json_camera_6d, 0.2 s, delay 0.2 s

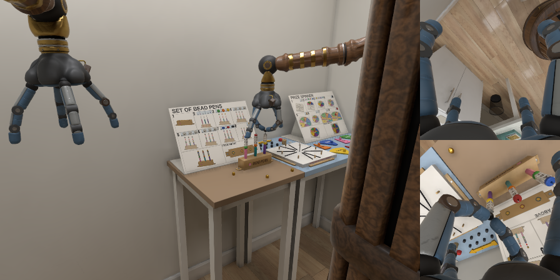R 251 -41 1076, 2 96 28, -68 -19 71, 8, tips 0 -14 163, 126 0 172, 0 14 162, -127 0 172. L -355 -28 604, 3 96 28, 79 -19 59, 195, tips 0 110 179, 110 0 179, 0 -110 179, -110 0 179. Base. Camera 1225, -2 -96 -28
{"right": {"position": [0.251, -0.041, 1.076], "rotation": [-0.731, 0.208, -0.650, -0.682, -0.190, 0.706], "gripper": 0.008, "thumb": [0.000, -0.014, 0.163], "index": [0.126, 0.000, 0.172], "middle": [0.000, 0.014, 0.162], "ring": [-0.127, 0.000, 0.172]}, "left": {"position": [-0.355, -0.028, 0.604], "rotation": [-0.617, -0.206, 0.760, 0.787, -0.192, 0.587], "gripper": 0.195, "thumb": [0.000, 0.110, 0.179], "index": [0.110, 0.000, 0.179], "middle": [0.000, -0.110, 0.179], "ring": [-0.110, 0.000, 0.179]}, "base": [0.000, 0.000, 0.000]}

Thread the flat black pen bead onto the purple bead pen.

{"right": {"position": [0.251, -0.032, 1.079], "rotation": [-0.731, 0.208, -0.650, -0.682, -0.190, 0.706], "gripper": 0.000, "thumb": [0.000, -0.011, 0.161], "index": [0.126, 0.000, 0.172], "middle": [0.000, 0.010, 0.160], "ring": [-0.127, 0.000, 0.172]}, "left": {"position": [-0.355, -0.028, 0.604], "rotation": [-0.617, -0.205, 0.760, 0.787, -0.192, 0.587], "gripper": 0.195, "thumb": [0.000, 0.110, 0.179], "index": [0.110, 0.000, 0.179], "middle": [0.000, -0.110, 0.179], "ring": [-0.110, 0.000, 0.179]}, "base": [0.000, 0.000, 0.000]}
